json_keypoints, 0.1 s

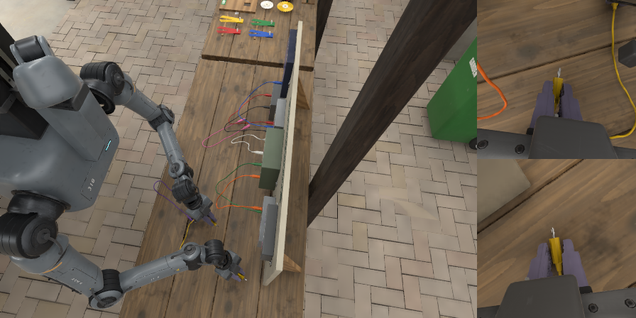R 543 -201 18, 46 -20 -86, -41 -91 0, 19. L 401 -20 88, 47 -24 -85, -45 -89 0, 11. Base. Camera 562 -334 1242, -7 47 -88, 99 15 0
{"right": {"points": [487.7, -176.1, 121.8, 550.9, -183.1, 18.2, 534.9, -218.3, 18.1]}, "left": {"points": [344.4, 8.4, 189.9, 394.3, -34.1, 88.2, 408.5, -6.2, 88.3]}, "base": [0.0, 0.0, 0.000]}

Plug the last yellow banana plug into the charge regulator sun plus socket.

{"right": {"points": [487.7, -176.2, 121.9, 547.0, -191.6, 18.3, 538.8, -209.8, 18.2]}, "left": {"points": [344.4, 8.4, 190.0, 396.8, -29.2, 88.3, 406.0, -11.1, 88.3]}, "base": [0.0, -0.1, 0.000]}
